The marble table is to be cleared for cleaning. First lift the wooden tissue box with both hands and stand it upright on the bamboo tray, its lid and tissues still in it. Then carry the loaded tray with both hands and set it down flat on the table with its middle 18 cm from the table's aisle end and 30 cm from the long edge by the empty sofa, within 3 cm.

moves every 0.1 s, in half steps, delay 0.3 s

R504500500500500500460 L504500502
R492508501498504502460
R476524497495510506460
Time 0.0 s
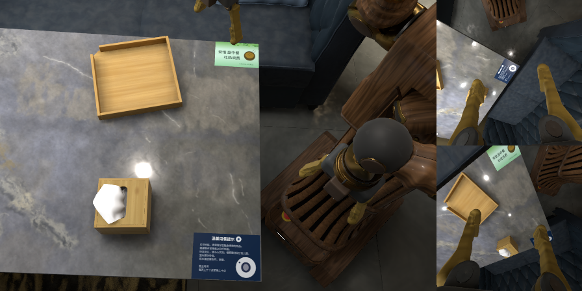C567 R508673397501600500569499428100e577592374 L559670302500600500569500428100e631620274

R451548491491518511463
R426574482486528519500
R406592478483534524500
R394602476481538528500e396556495 L504498502
R390604476483540530500
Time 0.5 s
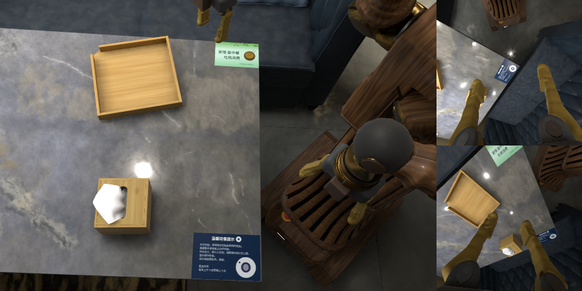C567 R504677396498600498565499424044e574593374 L559670302500600500569500428100e631620274

R388606476482540532500
R388606476484540533500
R388606478486540533500
R401594481489538531500e414582493
R419576485493532527500
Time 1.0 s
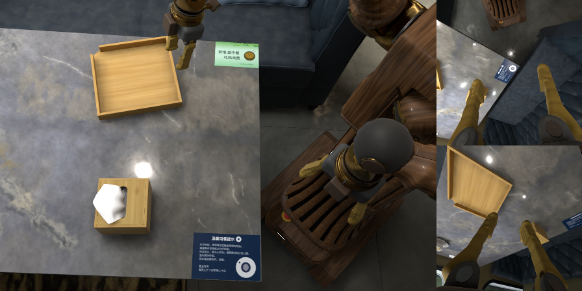C567 R483697391479597489544500410044e558600376 L559670302500600500569500428100e631620274

R447550492496522520500
R472528497
hold
hold
hold
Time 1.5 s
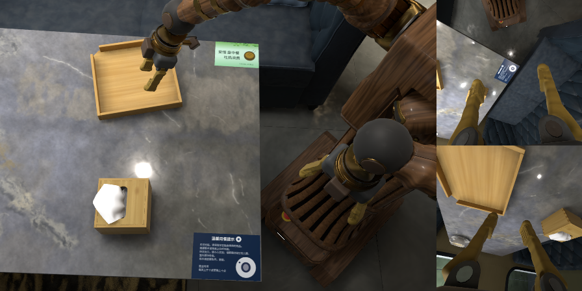C567 R466713387461591490524500403044e544610379 L559670302500600500569500428100e631620274

hold
hold
hold
R503496506
hold
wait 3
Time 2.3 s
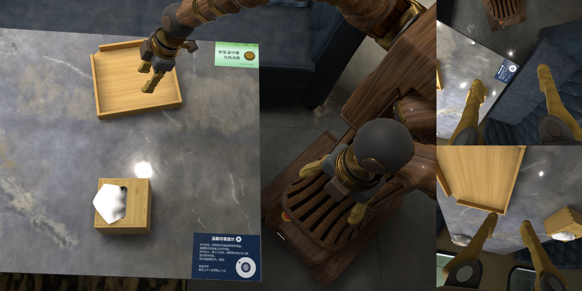C567 R465714387459591491523500403044e543611380 L559670302500600500569500428100e631620274

L504500502
R504506504e488534477 L504508502e484526502
R504522504e488548477 L504522502e484540502
R504540504e488566477 L502540502e484556502
R504558502e486580476 L502556502e484570500
R504564502e484586478 L502564502e484576500
R504562502e486586476 L504564502e484576500
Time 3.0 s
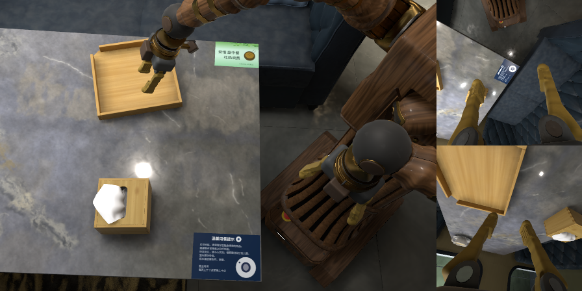C567 R465716387459591491523500403044e543612380 L559672302500600500569500428100e631621274

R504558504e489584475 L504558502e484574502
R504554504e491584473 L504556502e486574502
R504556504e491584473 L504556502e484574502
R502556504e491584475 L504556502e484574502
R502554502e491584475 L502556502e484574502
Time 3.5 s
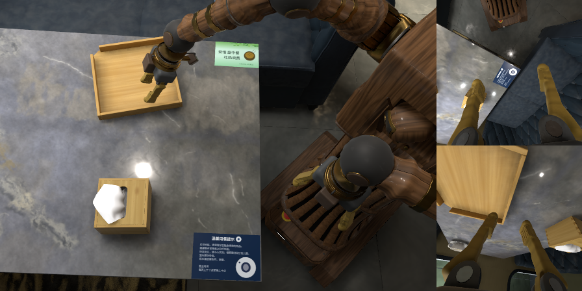C567 R465728387459591491523500403044e542622381 L559684302500600500569500428100e631632274

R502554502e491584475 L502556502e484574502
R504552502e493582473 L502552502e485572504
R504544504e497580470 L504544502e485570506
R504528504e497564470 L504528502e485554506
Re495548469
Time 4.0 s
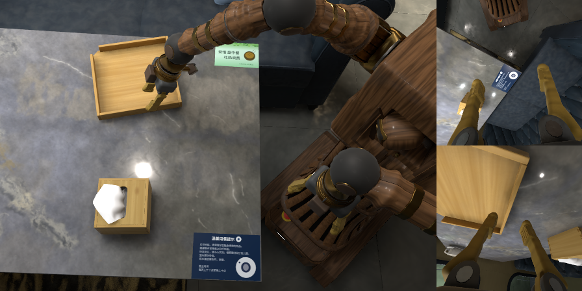C567 R465739387459591491523500403044e542634381 L559695302500600500569500428100e630643274

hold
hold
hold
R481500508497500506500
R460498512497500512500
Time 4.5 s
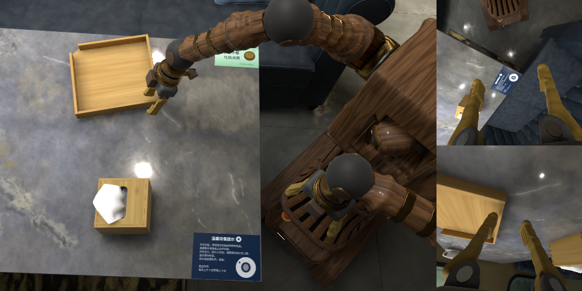C567 R465744387459591491523500403044e543641380 L559700302500600500569500428100e631650274

R442498516496500516500
R440498518496502516500
R456506513
R477518510
R493532507500500504500e471544491
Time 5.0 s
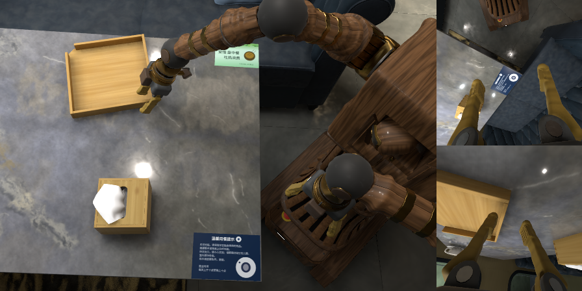C567 R459744389455588489523500403044e541642383 L559700302500600500569500428100e631650274

R501540506e471546491
R504538504
R504528504
hold
R506506505
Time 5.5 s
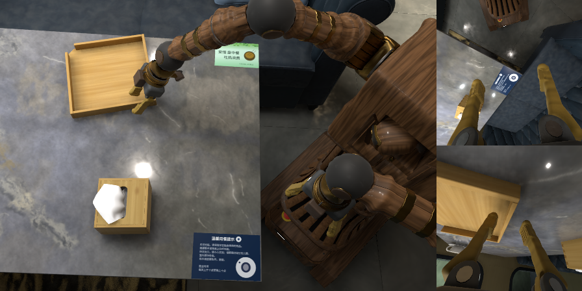C567 R454748390451587489522500402044e536645388 L559700302500600500569500428100e631650274

hold
R506500505500500500460
R504500504500500500460
R504500504500500500460
hold
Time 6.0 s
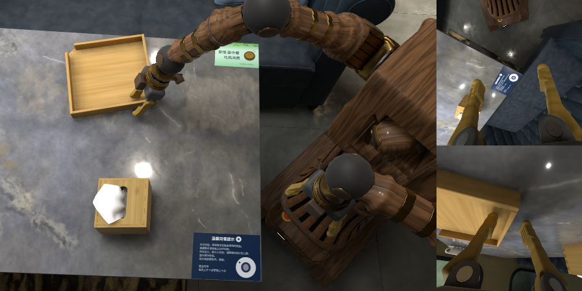C567 R454751390451587489522500403044e534647390 L559700302500600500569500428100e631651274

hold
hold
hold
Re490520485
Re488518497
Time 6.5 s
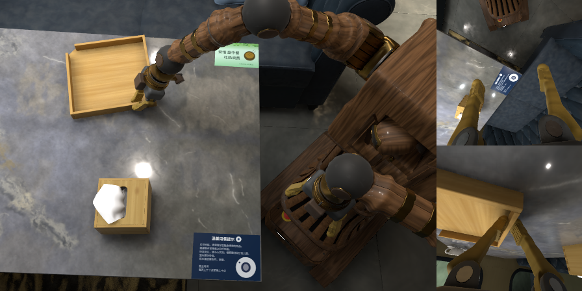C567 R454752390452587489522500403007e534647389 L559700302500600500569500428100e631651274

R506498503
R518498498500502502500
R535498492500506502500
R560500480500510500500
R585502473500514500500
R600502465500516500500e506482559
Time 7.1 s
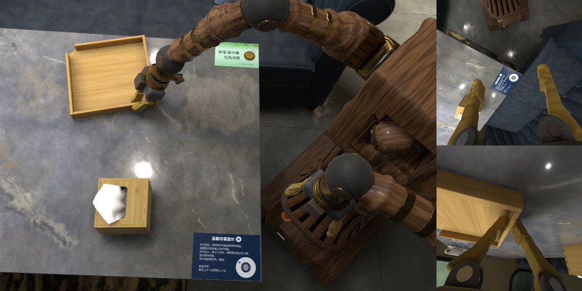C567 R454752389452587489522500402007e534646393 L559700302500600500569500428100e631650274

R607502459498516500500e501490564
R609500458498516500500e501498532
R609500456498516500500
R610500454500516500500
R607498455498516500500
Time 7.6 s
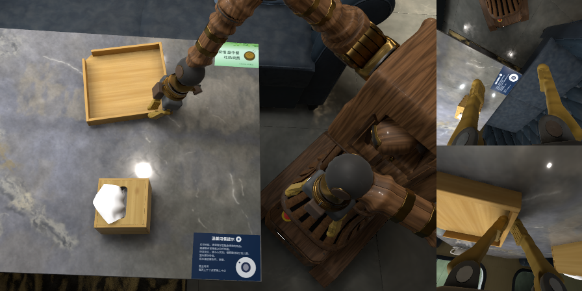C567 R468751383450586493515500401007e536641409 L559700302500600500569500428100e630650274

R605500455498516500500
R605500455498518500500
R605500455500518500500
R605500455500518498500
R605500457500518498500e505504420
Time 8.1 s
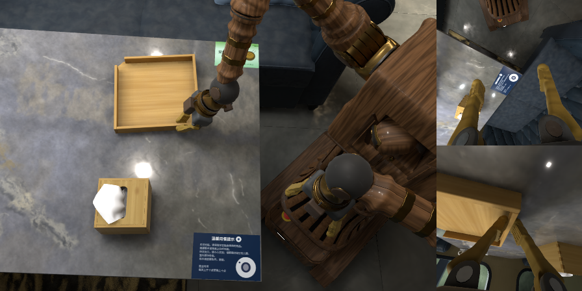C567 R488751373449586497505500400007e538638412 L559700302500600500569500428100e630650274

R601500459498516498500e505506420
R592500464498514500500e506508426
R578500470498512500500e506508430
R555500480e504510444
R536500488498508500500e500510460
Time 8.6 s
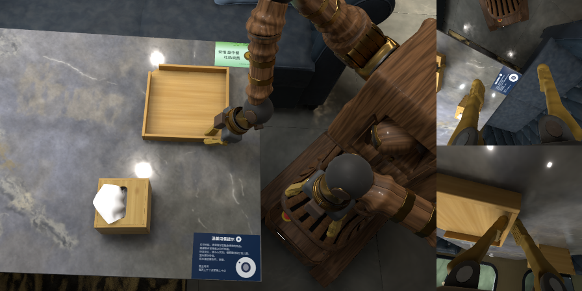C567 R508752364450586503494500400007e541637400 L559700302500600500569500428100e630651274

Re497512474
R512500499500504498533
R506500501
R502498502500502500500
hold
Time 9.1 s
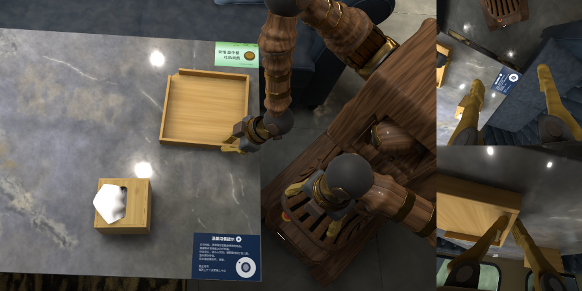C567 R518752359450586506489500401007e543636393 L559700302500600500569500428100e630650274

R502496502
R502486502
R500470502500500500540
R490444495500496502540
R477418485500494504540
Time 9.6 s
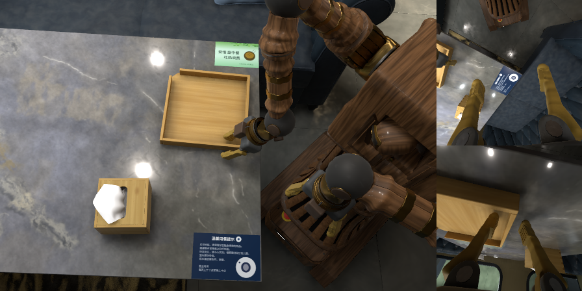C567 R519751359450586506488500401040e543636392 L559700302500600500569500428100e631651274

R457400473499488506533
R442392461499484506500
R425400450501480508500
R412416440501478510500
R399442431501474512500
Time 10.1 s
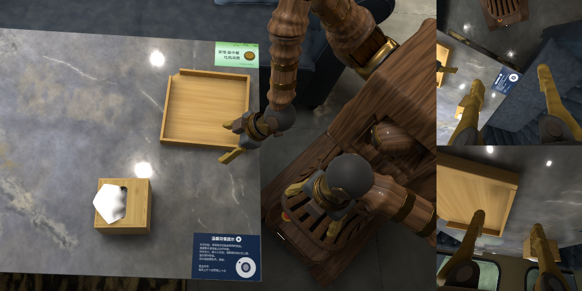C567 R516741357449586505490500400090e549629398 L559700302500600500569500428100e631651274

R388466423498472514500
R380482421498468516500
R376490418498468516500
R376494418498468516500
R376496416496468516500
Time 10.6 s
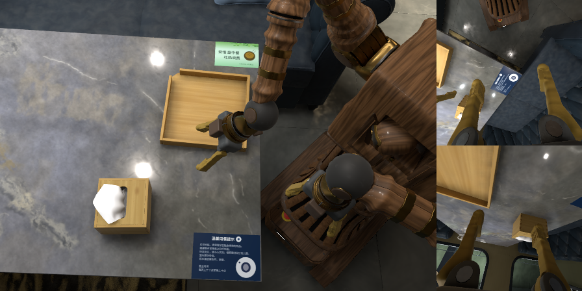C567 R498726345444583497506500400090e551628402 L559700302500600500569500428100e631651274

R378500416494466515500
R378502416494466515500
R380504417494466515500
R382502417494466515500
R382498417492466515500
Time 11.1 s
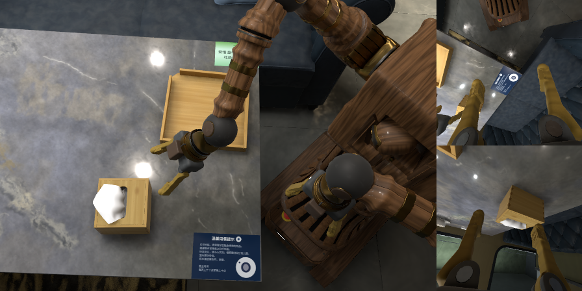C567 R474724328439577483526500404090e541638395 L559700302500600500569500428100e631650274

R386494419492468515500
R402492435493474513500
R427494454495480511500
R458498477
R485500492498492504500
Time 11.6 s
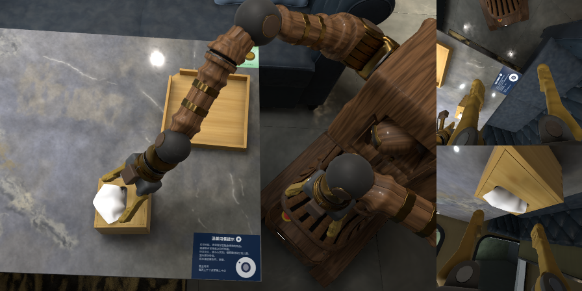C567 R450724310438571466548500412090e530656388 L559700302500600500569500428100e631650274

hold
hold
hold
hold
R510510503
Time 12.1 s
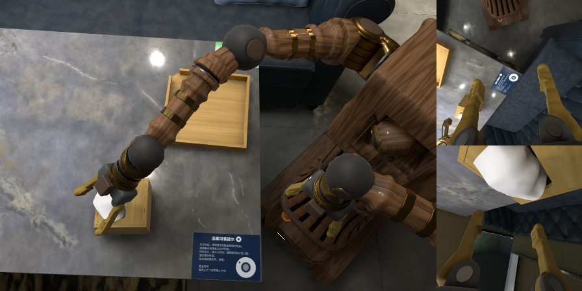C567 R439723304438567459556500417090e526668384 L559700302500600500569500428100e631650274

R510522503500502502500
R510542503
R510554503 L502500502500500502460
R513556505 L492504503497504506460
R517548508 L482510502495506510460
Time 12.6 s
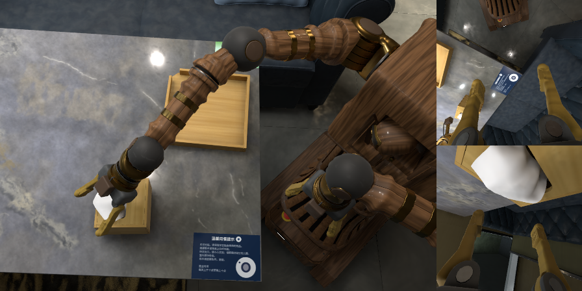C567 R439726304438567459555500417090e525669384 L559700302500600500569500428100e631650274

R531530515 L466516502490512515469
R546516523 L453522503488516521500
R569504536e517452496 L443526504487518525500
R587502548e526432497 L441528504487520527500
R600506557500502500500e530428501 L439530501487520529500
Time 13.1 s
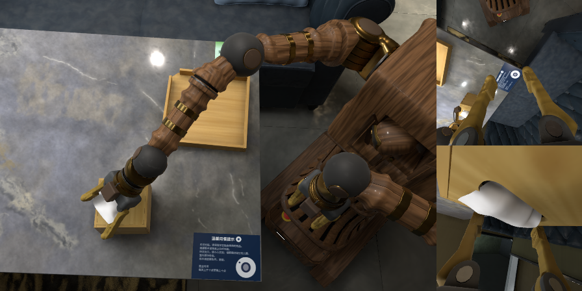C567 R440736304438567459555500417090e525672382 L556702302495600497566501425050e630651275

R606506564e520444522 L439528501487520529500
R606506564e503466547 L439528503489522531500
R604506562 L439528505489522529500
R602506557 L439528503489522531500
R599506553 L439528503491522531500
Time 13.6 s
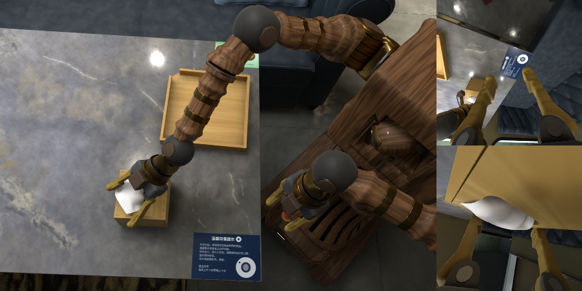C567 R456735312437566459555501417090e530656386 L543707302477597490555505417050e627653276

R585506548 L439526503491522531500
R572504540 L439526505493522529500
R551494530 L439526505493522529500
R536478522 L439528505493522529500
R517454514e515480494 L441528506495524532500
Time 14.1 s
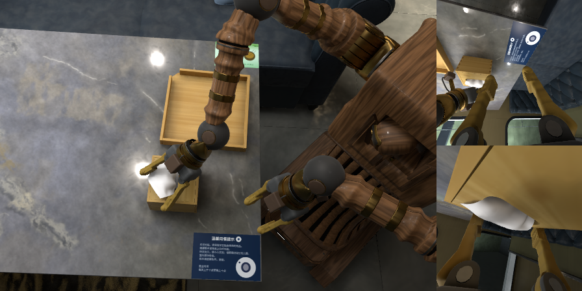C567 R474735322437566459555500416090e530650401 L531713302456589489541509409050e624657276

R507432511500504498460e526464487 L443526506495524532500
R505428527503510490500 L443526506495524532500
R511438547504516480500 L441526506495524532500
R520456575507524473500 L443526508497524532500
R528472592506530466500 L443526508497524530500
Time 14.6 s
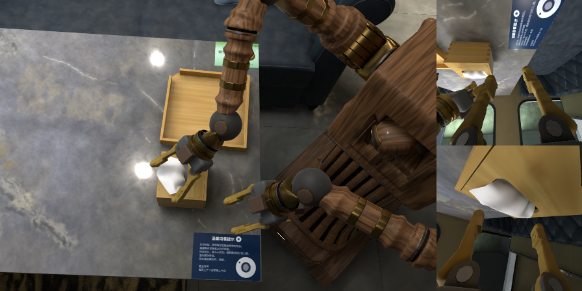C567 R479729325437567460554500416086e533645407 L518719303438578494524511404050e622664275

R531486600506532462500 L445526508499524530500
R535496602504534460500 L445528506499524530500
R535504602503534458500 L447528508499524530500
R537512601501534458500 L447528508501524530500
R536532596498532460500 L449528510501526530500e474590517
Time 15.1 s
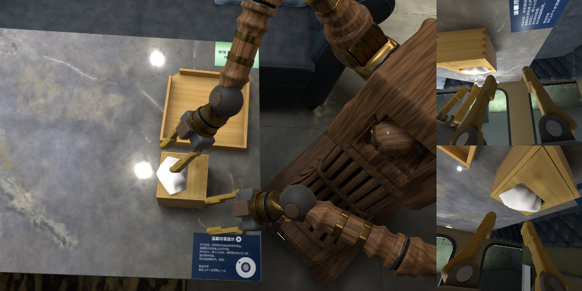C567 R483721340446579472539494408050e544633411 L506724304424564503506512401050e619672274

R535550588496530463500 L453526511501526530500e476592521
R528562573495524471500 L463520510501522526500e475586523
R520560555496520479500 L473514509502516522500e481576524
R514542536497512488500 Le486552519
L501502506501504508500
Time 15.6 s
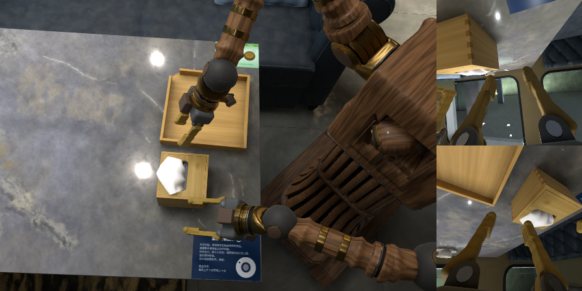C567 R489726358463591480515485402050e544636427 L494729305415549518486511402050e615685275

hold
hold
hold
hold
R502496500502504498500
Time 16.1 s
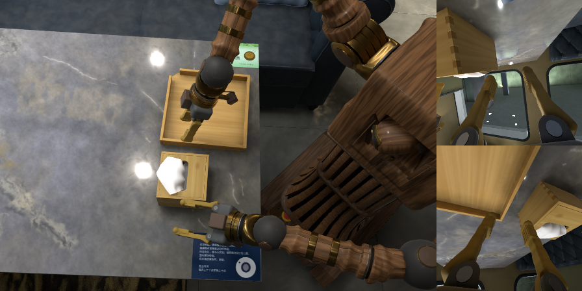C567 R491733363469593481507483402050e542639431 L490731305412542524479511403050e613692278

R502494496502508498500
R501492494502510498500
R501492494502510498500
R502494498500508500500 L517496510
R502496500
hold
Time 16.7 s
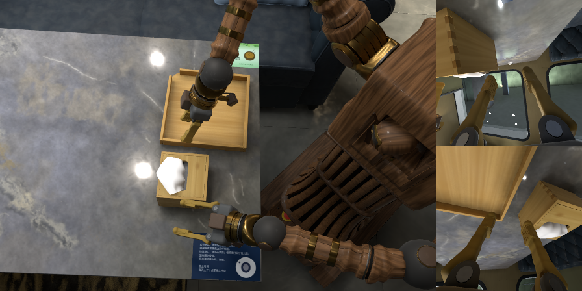C567 R491733362469594483504483401050e542638429 L490731304412542524479511403050e613692278

hold
hold
L515482510
L515466510
L515436510
L515418510498498502500
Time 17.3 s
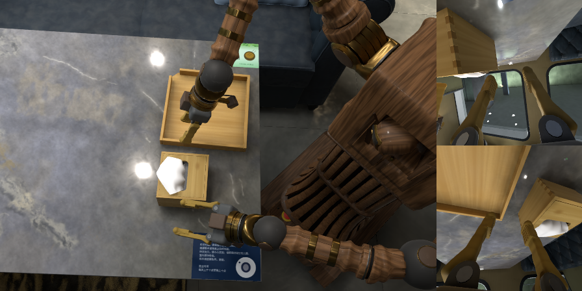C567 R491732362469594484501483401050e542638428 L490731305412542524479511403050e613692278

L513416509
L513430507
L511456507
L511476507
hold
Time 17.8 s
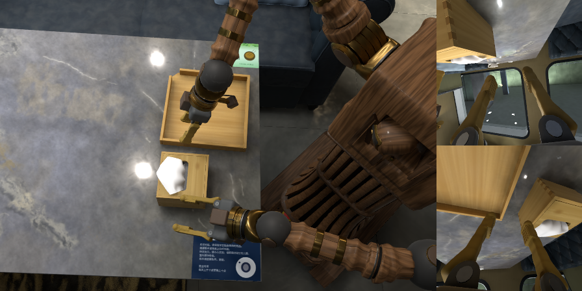C567 R491732362469594484501483401050e542638428 L490720305412541523479510403050e614686277

hold
hold
hold
hold
L513498507
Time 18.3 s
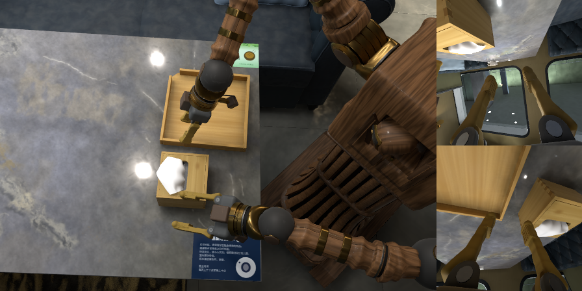C567 R491732362469594484501483401050e542638428 L490715305412541523479510403050e614683277

L515498508
hold
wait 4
L510496505500498502500
L508492501500496504500
L504488496499494506500
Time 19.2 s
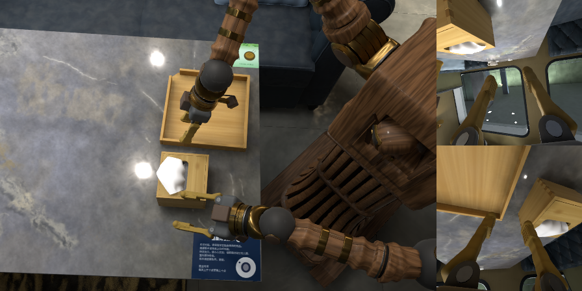C567 R491732362469594484501483401050e542638428 L491715305412541523479510403050e615683277

L501482492501490510500e491526507
L497478490501490512500e491528509
L495474487502488516500e491534507
L495470489502490518500e491526509
L495466491502490522500e489520511
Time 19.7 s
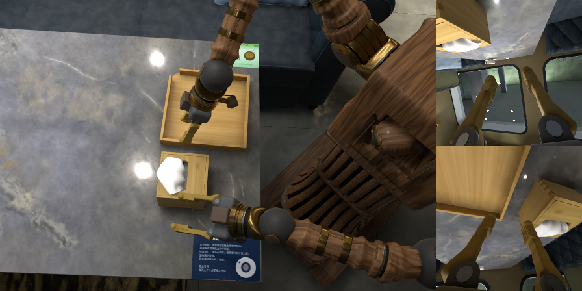C567 R491732362469594484501483401050e542638428 L489713303410538520482510402050e614682277

L494464495504494523500e488512515
L496464504503498525500e490506517
L495466510504502523500e487502523
L498468516504508521500e485498525
L500474522504512517500e485496529
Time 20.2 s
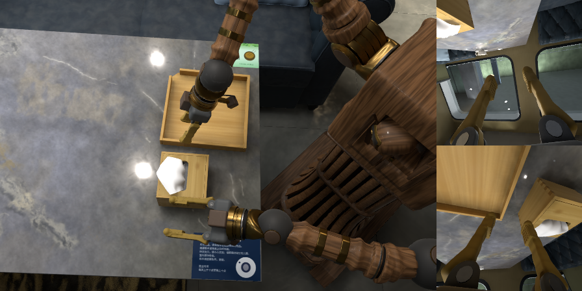C567 R491732362469594484501483401050e542638428 L485706299404526515487509401050e614685277

L503482526503516512500e483494530
L507494531502518504500e483496530
L511506531500520498500
L515518532499520490500
L515530528496518483500e480504532
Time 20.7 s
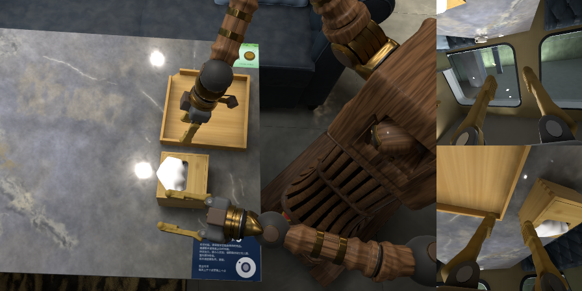C567 R491732362469594484501483401050e542638428 L483700301403513521480510402050e613685279

L516536520496514479500e481512530
L517540512494508477500e481518526
L516542502495504475500e483520526
L516540498493500475500e483522524
L515536494492498477500e483524524
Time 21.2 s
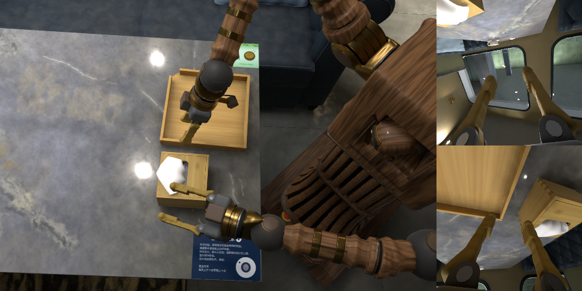C567 R491732362469594484501483401050e542638428 L484704306408520532469510405050e612682281

L515532492492496479500e483526522
L513526489494496483500e485526523
L513518491496496485500e488528521
L513512495497496492500e486528517
Le491530513
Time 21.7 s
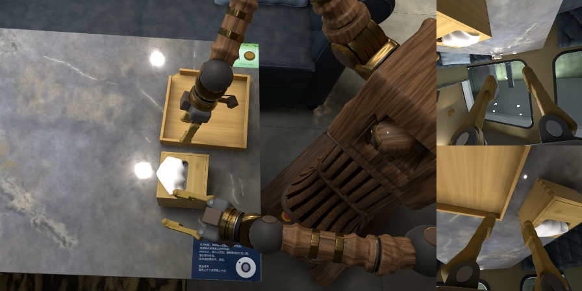C567 R491732362469594484501483401050e542638428 L486712305412536531471510405050e611680283

L510500503498498498500
L510496505
hold
hold
hold
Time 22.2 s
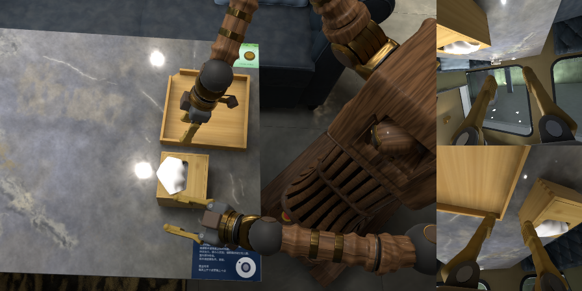C567 R491732362469594484501483401050e542638428 L486715303413541529473510404050e611680283

L509508507
L509526507
L510554505
L508574505
R504498502 L508574505500498502500
R504500502 L509562507
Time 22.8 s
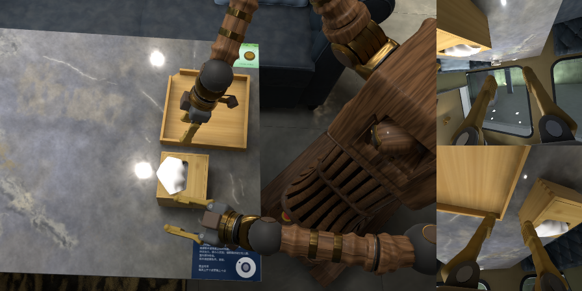C567 R491732362469594484501483401050e542638428 L486718303414541529473510404050e611680283

R504510502 L509546509
R504522498 L511538513
R503542494 L510542517
R503554488 L510550523
R502552482 L509546527
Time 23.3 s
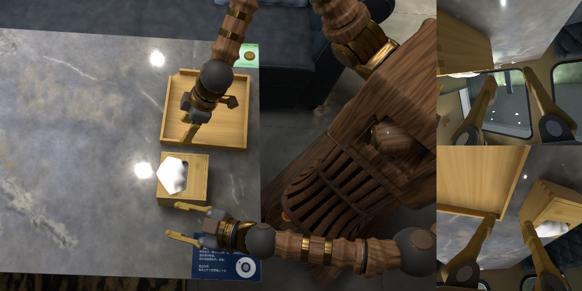C567 R491733361469594484501483401050e542638428 L486731303413541528474510404050e610690283

R502542478 L511536531
R502524478 L511518531
R502510480 L511502529
R502492486 L509486525
R503476490 L510472521
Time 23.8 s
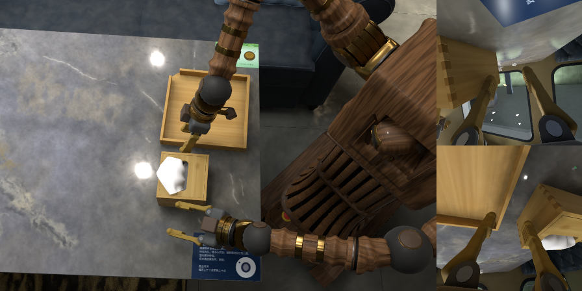C567 R491742358469594484501484401050e538640421 L486741306413541528474511404050e609696285

R503456492 L510450521
R503436494 L510434521
R503436494 L510432521
R503444494 L510444521
R503462494 L510462521
